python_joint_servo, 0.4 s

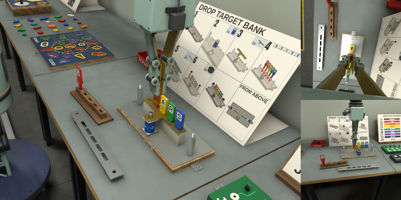R joints 58 39 99 0 42 32, 454 -668 127, 0 0 -100, 100 1 0, 4. Torso joints 143. Base. Camera 81 -1218 506, 45 71 -54, 86 -51 6
arm.servo_j([1.004, 0.685, 1.727, -0.005, 0.733, 0.559])
arm.gripper.move(0.004)
torso.move(0.143)
base.move(0.000, 0.000, 0.000)

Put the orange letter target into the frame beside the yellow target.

arm.servo_j([1.004, 0.700, 1.736, -0.006, 0.705, 0.560])
arm.gripper.move(0.000)
